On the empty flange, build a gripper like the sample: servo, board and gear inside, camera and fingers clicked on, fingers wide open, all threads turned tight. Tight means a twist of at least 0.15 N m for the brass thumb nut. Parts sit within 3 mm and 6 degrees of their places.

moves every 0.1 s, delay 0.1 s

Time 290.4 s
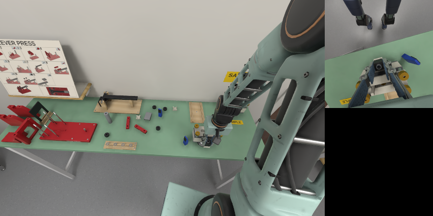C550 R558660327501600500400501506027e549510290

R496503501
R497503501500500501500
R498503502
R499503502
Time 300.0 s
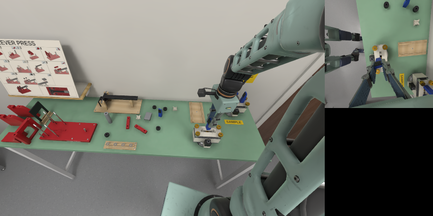C550 R561630337499600500497500600019e543503274

R521507503500509499500
R509504501501504499500
R502501501
hold
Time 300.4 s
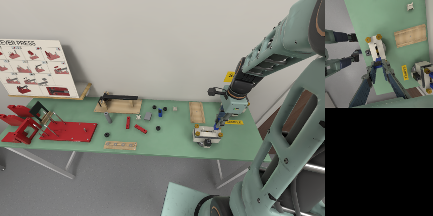C551 R567632338499600500506500600019e544504277

hold
R500501500
R500502499
R500504499
R500506500499501500500
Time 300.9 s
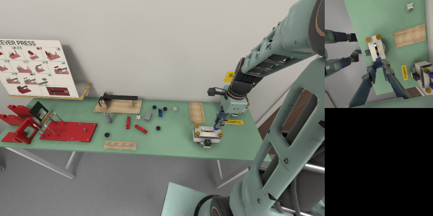C550 R567632338499600500505500600019e544504277

R500506500
R500505501500500500500
R500505500
R500506500
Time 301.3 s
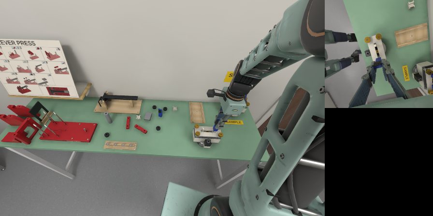C550 R567635338499600500506500600019e544505279

R500506500
R500506500
R500505499
R500505500
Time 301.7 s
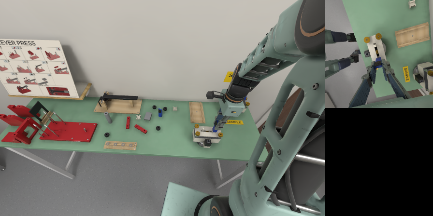C550 R567637338499600500506500600019e544506281

R500506500
hold
R500500500
hold
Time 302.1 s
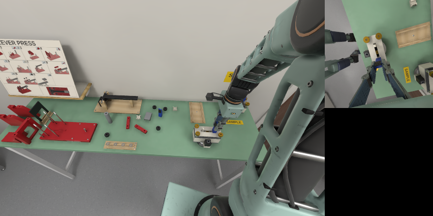C550 R567639338499600500506500600019e544506282

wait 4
R499503500
R499505500
R499507500
R499508500
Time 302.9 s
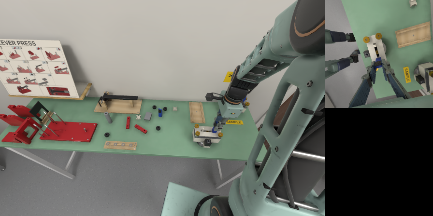C550 R567639338500600500506500600019e544506283

R500508500
hold
R500505500
R500501500
R500499500
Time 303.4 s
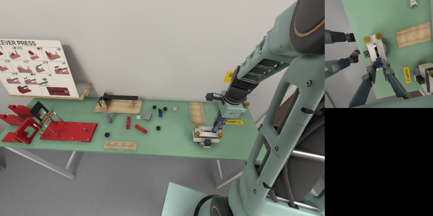C550 R567639338499600500506500600019e544506282

R500497500
hold
hold
hold
R500499500500500500517
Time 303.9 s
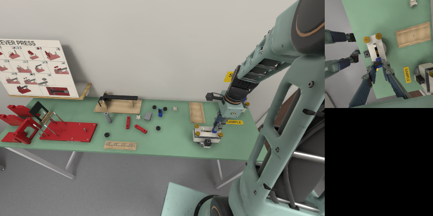C551 R567639338499600500506500600019e544506282

hold
R500500500
hold
hold
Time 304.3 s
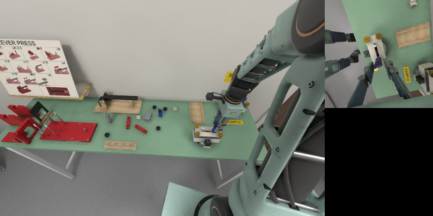C550 R567639338499600500506500600036e544506282

hold
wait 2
R500490500
R500478500
R500468499
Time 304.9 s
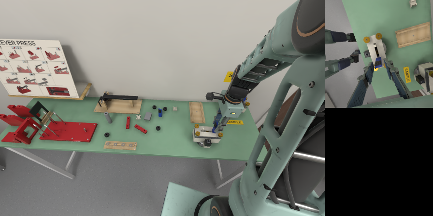C551 R567636338499600500506500600036e544505278

R499466500500499500500
R492476506500495500500
R482490511500491500500
R470501519500485500500
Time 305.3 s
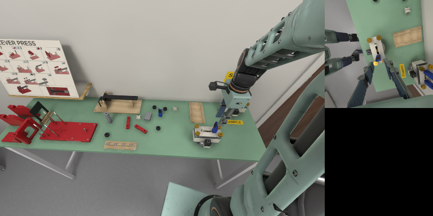C550 R564624340499600500501500600036e543503272

R461507524499480500500
R456509527500477500500
R455509528500477500500
R455509527500477500500
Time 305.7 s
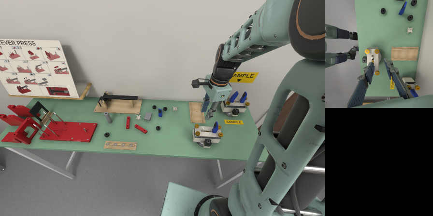C551 R550626348500600500475500597036e540505278

R456509527501477500500
R456509528501477501500
R454509528501476501500
R454509528501476501500
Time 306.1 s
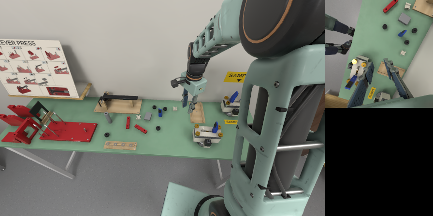C550 R527630362500600499440501580036e533512292

R455509528501476500500
R455509527501477500500
R457510526500478501500
R465516522500482501500
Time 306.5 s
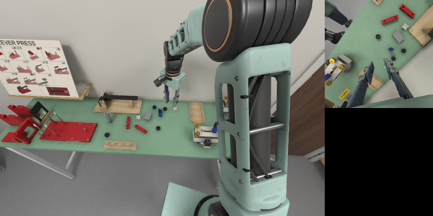C550 R507634374501600499415501553036e526521304

R475524516501487500500
R486527508501493500500
R495523502501497501500
R501513501
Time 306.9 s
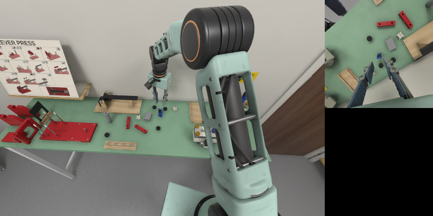C551 R498643380501600499408502538036e522528310

R501504500
hold
hold
R501508500500501500500
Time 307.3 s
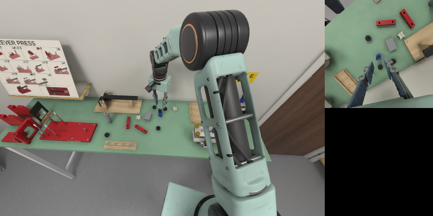C550 R498646380500600500407500538036e522529311

R501516501500502500500
R500520501
R500520500500501500500
R500521500
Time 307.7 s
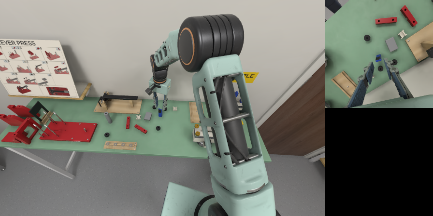C551 R498653380500600500408501539036e521532314

R500520500
R500518500
R500515500
R500509500
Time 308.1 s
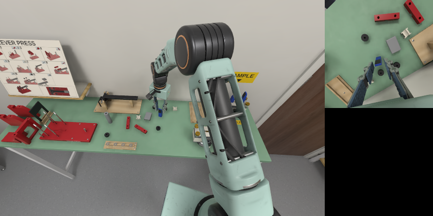C550 R498661380501600499408501540036e520536317

R500503500
hold
hold
R500500500500500500474
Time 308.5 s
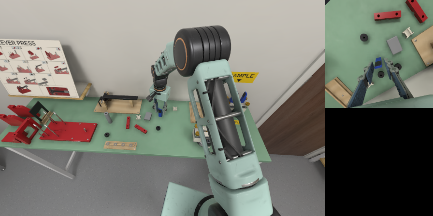C550 R498663380501600500408501540036e520537317

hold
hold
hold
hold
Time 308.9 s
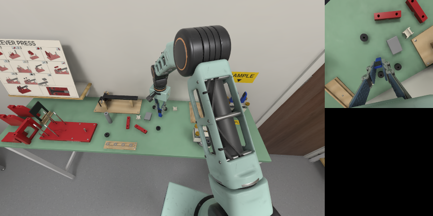C550 R498663380501600500408501540019e520537317

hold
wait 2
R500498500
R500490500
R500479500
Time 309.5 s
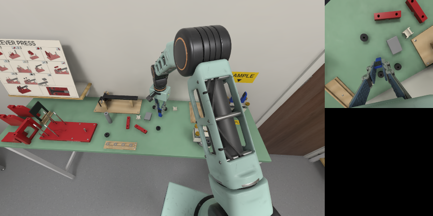C551 R498661380501600500408501540019e520536316

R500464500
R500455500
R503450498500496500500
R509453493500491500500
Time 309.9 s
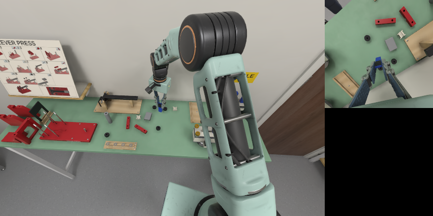C550 R498646380500600500408500539020e522529312

R519464486499482500500
R528477480499473500500
R535489474499465500500
R539496469500459500500
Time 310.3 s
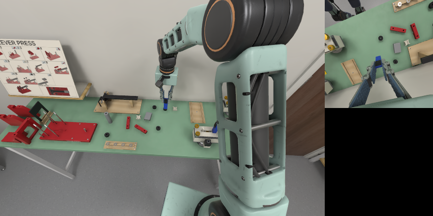C551 R510632371500600500400500500019e532516300

R542499468500457500500
R541499469499458499500
R542499468499457499500
R542499468499456499500
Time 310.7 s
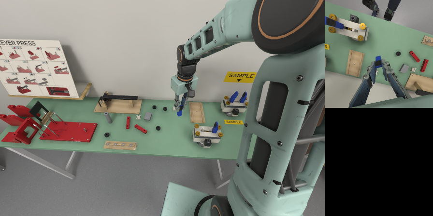C551 R528631357500600501420501440019e544509288

R542499468499456500500
R541500469499458500500
R537500472499462499500
R530500476499468499500
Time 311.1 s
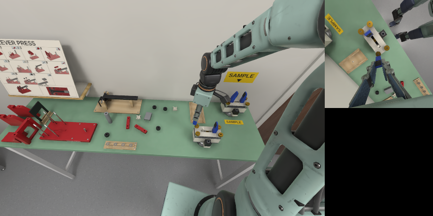C550 R546631344500600501470501405019e550505277

R521502484499477499500
R513503491499486500500
R506503496
hold
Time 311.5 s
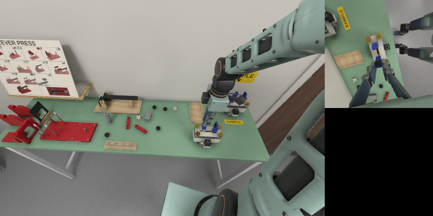C550 R552632339500600500494500400019e552504274

R500503498499500499500
hold
R501503498499500500500
R502503498499500503500
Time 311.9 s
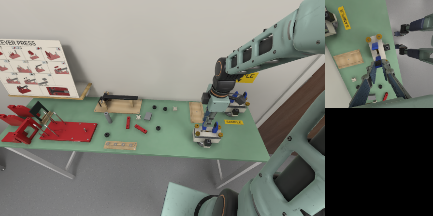C550 R553631339500600500495500400019e552503274

R502503499500501506500
R502504500500501506500
R500506500500500505500
R499509500499500503500
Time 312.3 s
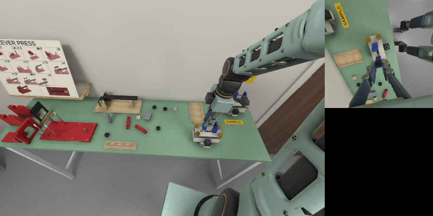C550 R554632339492600501495501400019e554504274

R499500500500500500500
hold
hold
hold
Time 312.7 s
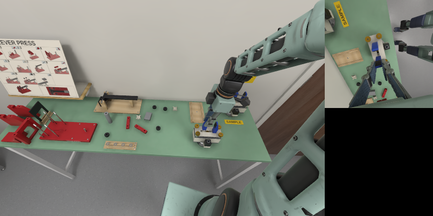C550 R554631339493600501495501400019e554504273

hold
hold
R499501500499501501500
hold
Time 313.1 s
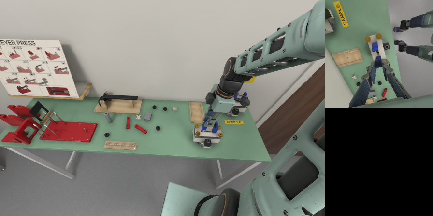C550 R553632339492600501494500400019e554504273

R500503499
hold
R499503499
hold
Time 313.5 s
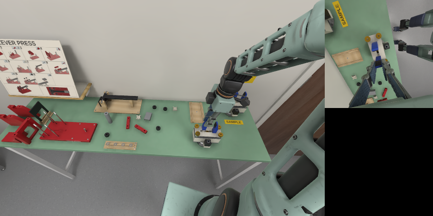C550 R553632339492600501494500400019e554504274

R500503499
hold
hold
R499503498
R498503499
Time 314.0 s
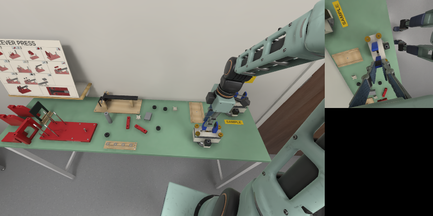C550 R553632339492600501494500400019e554504273

hold
R499503500
R500503500
R500503501
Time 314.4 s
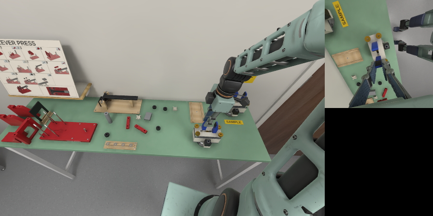C550 R553632339492600501494500400019e554504274

R501503500500500501500
hold
R501503499
R501503499
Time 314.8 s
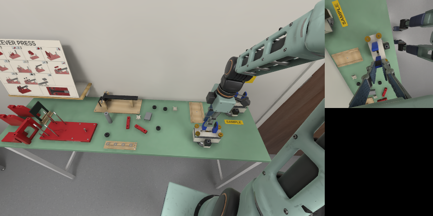C550 R554632339491600501494500400019e555504274

R501503498
hold
R500503497
hold
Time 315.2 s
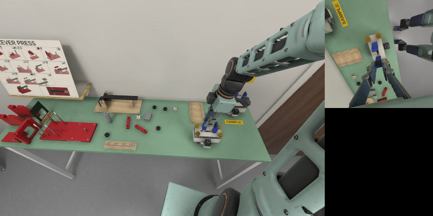C550 R554632339491600501494501400019e555504273

R499503497
hold
R498503499
R497503499
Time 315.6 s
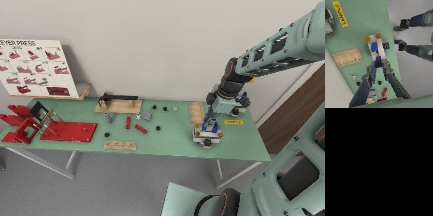C550 R553632339491600501494501400019e554504273

R497503500
R498503501
hold
R499504502
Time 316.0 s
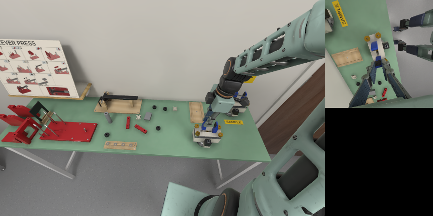C550 R553632339492600500494500400019e554504274

R499503502
R500503503
hold
R502503502
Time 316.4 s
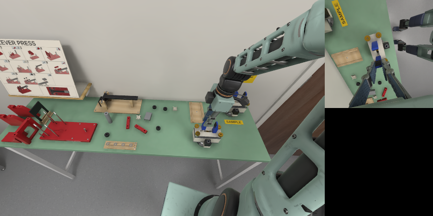C550 R553632340491600500494499400019e555504274

R503503503
R503503502
R503502501
R504502500
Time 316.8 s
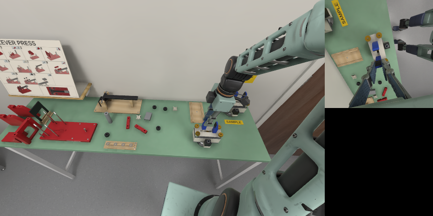C550 R554632340490600500494499400019e555504274

R503503500
R502503499
hold
R501502498
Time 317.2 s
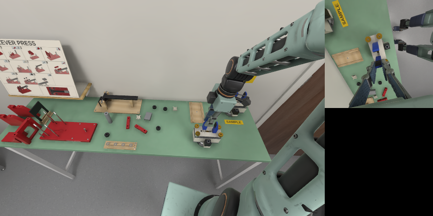C550 R554632340491600501494500400019e555504274

R501503497
R501503497
R500503496
R499503496
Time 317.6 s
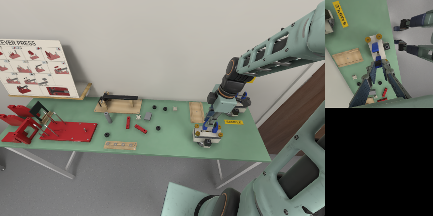C550 R554632339491600501494501400019e555504273

R498503496
hold
R497503498
R497503499
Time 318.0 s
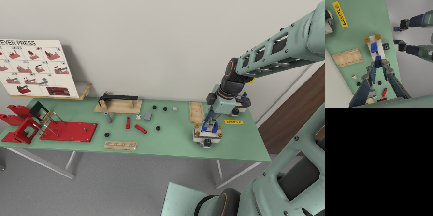C550 R554632338492600501494501400019e554503272

R497503499
R496503499
hold
R498503500
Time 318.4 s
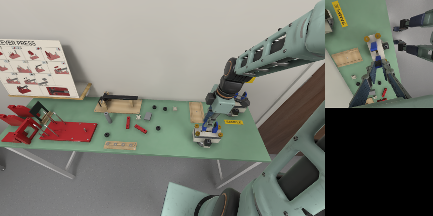C550 R553632338492600501494501400019e554503273

R498503501
hold
R499503501
R499503502
